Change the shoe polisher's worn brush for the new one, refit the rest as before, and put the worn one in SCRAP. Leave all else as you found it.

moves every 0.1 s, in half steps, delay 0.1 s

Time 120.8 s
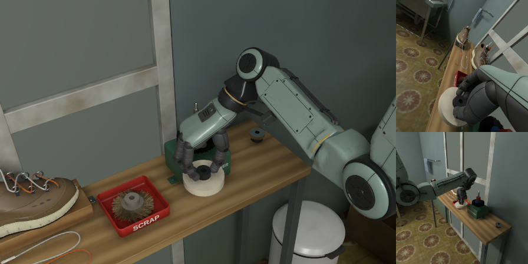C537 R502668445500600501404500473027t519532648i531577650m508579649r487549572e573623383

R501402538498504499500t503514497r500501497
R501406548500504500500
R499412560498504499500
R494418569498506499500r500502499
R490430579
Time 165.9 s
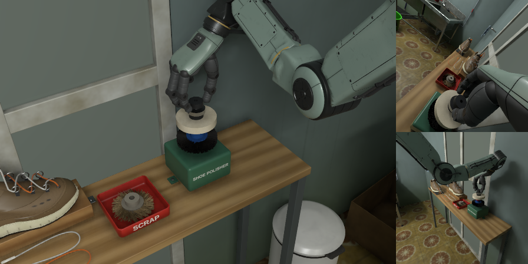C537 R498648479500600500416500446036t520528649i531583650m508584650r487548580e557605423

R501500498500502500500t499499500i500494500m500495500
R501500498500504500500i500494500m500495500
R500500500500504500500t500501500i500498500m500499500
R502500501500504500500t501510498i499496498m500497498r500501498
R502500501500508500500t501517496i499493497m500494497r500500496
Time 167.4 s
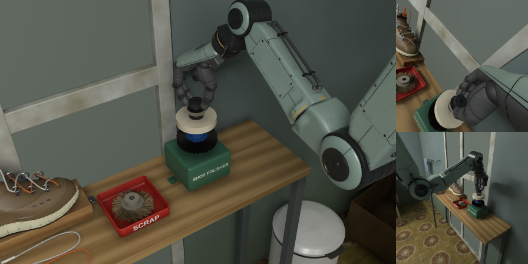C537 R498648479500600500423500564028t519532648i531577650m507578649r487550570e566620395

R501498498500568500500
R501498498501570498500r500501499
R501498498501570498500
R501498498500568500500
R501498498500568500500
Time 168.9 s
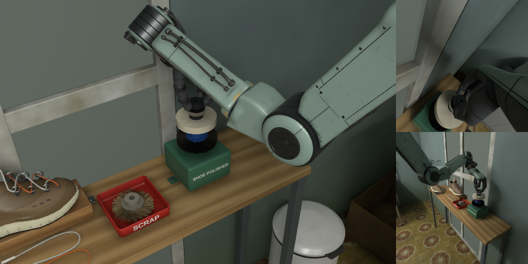C537 R498648479500600500575500566027t519532648i531578650m507578649r487551567e542611401

R501498498500498500500t501510498i499494498m500495498
Rt500502500i500499500m500499500
R501498498500496500500t500499500i500501500m500501500
R501498498500492500500
R498500499500478500500i500501500m500501500
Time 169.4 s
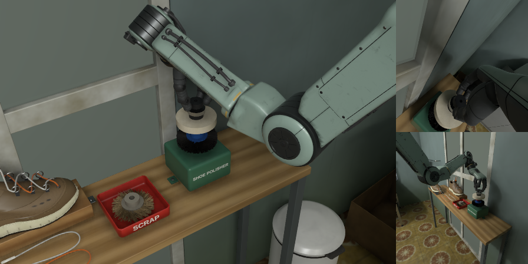C537 R498648479500600500574500567030t520530649i531579650m507579650r487551567e542611401

R498500499500448500500t500500499m500501500
R500500500500424500500t500496500i500504500m500504500
R503500500500418500500i500507499m500506499r500498505
R503500500502422501500i500506500m500505500r500499506
R500500500500424503500t500499500i500503500m501503500r500499508
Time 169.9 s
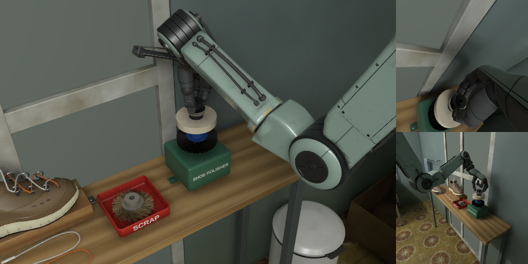C537 R498648479501600500525500597040t519526648i531585650m507585649r487550570e552617394

R500500500500426503500r500499507
R502500501502430501500r500499505
R502500501502432501500r500499503
R500500500500432500500
R500500500499430502500
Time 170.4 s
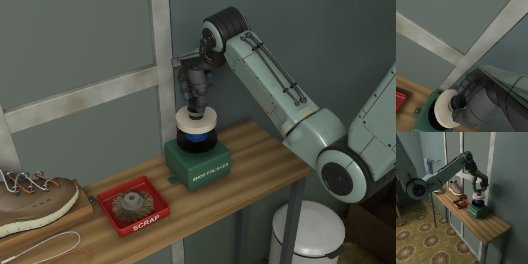C537 R498648479501600500464500593042t519526648i531587650m508586649r487549579e564621390

R500500503499432502500
R500500503499432502500
R500498500499430502500
R500498500499430502500
R502500501499428502500
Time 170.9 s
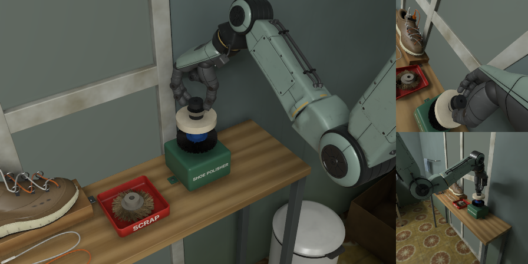C537 R498648479500600500411500546042t519526648i531587650m508586649r487548579e566619397

R502500501500424500500
R502500501500420500500
R499500502498418499500
R499500502498414499500
R500498500497420500500
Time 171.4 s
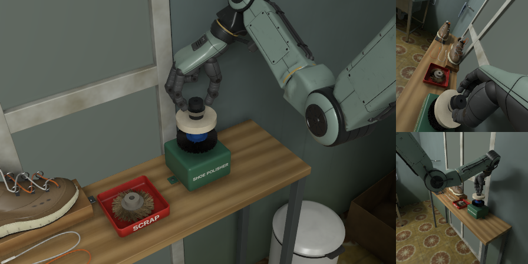C537 R498648479500600501402500481042t519526648i531587650m508586649r487548579e561612413

R500498500497452500500
hold
hold
hold
Rt500501500i499498500m500499500
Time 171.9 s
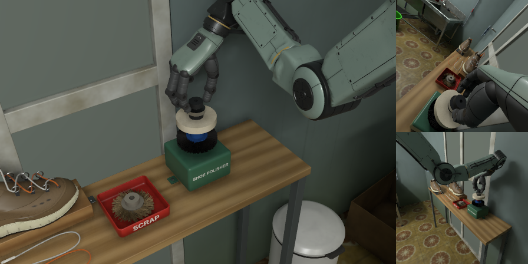C537 R498648479499600500416500446042t519526648i531587650m508586649r487548579e557605423

R500502500t500504500i499495500m500496500
R500502500500502500500i500495500
Rt500503500i500495500m500496500
R501498498500504500500t500503500i500495500m500496500
R501500498500506500500i500495500m500496500
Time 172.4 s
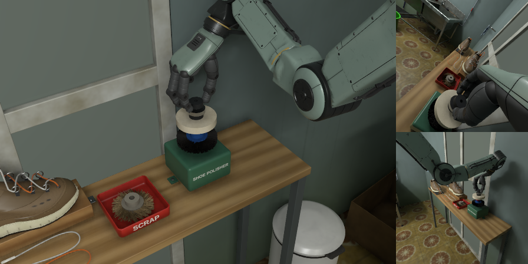C537 R498648479499600500415500447033t520529648i531580650m508582649r487548579e557605423

R500500500500506500500t500499500i500495500m500496500
R500500500500512500500t500502500i500499500m500499500
R500500500500540500500t501510498i499496498m500497498r500500498
R502500501500572500500t502517496i499493497m499494497r500500496
R501500498500584500500t502514497i499494498m499495498
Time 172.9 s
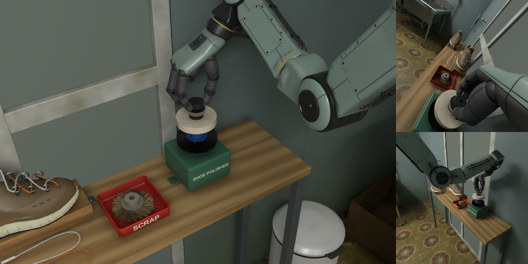C537 R498648479500600500405500469029t519531648i531578650m508579649r487548578e559608419

R501500498500584500500t502514497i499492498m500494498r500500496
R500500500500582500500t502516496i498491498m500493498r500500497
R500498500500578500500r500500497
R500498500503574500500t503517495i498489497m500491497r500501497
R500500500503570500500t503517496r500501497
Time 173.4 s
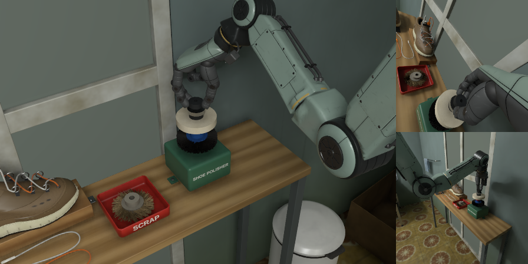C537 R498648479500600499410500544027t519533648i531578650m508579649r487548572e565618400

R500500500500570500500
R500498500500568500500r500501497
R500498500501568498500
R501500498501568498500
R501498498500568500500t501518495r500502499
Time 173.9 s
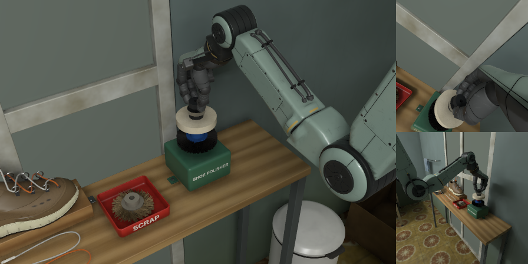C537 R498648479500600500456500590027t520532648i531578650m508579649r487550568e565621391

R500498500500570500500
R500500500500570500500
R501498498500574500500
R501498498498578499500
R500500500500580497500
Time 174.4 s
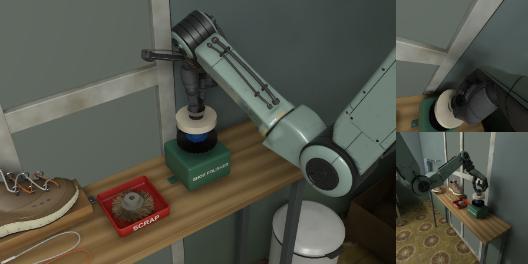C537 R498648479499600500523500597027t520533648i531578650m508579649r487552567e557619392

R501498498498584499500
R501498498500580500500
R501498498498550499500
R501498498498518499500
hold
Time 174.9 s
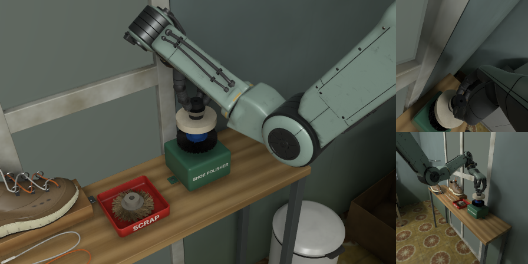C537 R498648479500600500574500567027t520532648i531578650m508579649r487552567e542611401

hold
R501498498500496500500t501513497i499492498m499494498
Rt500504499i500497499m500498499
R501498498500492500500t500499500i500501500m500501500
R501500498500484500500
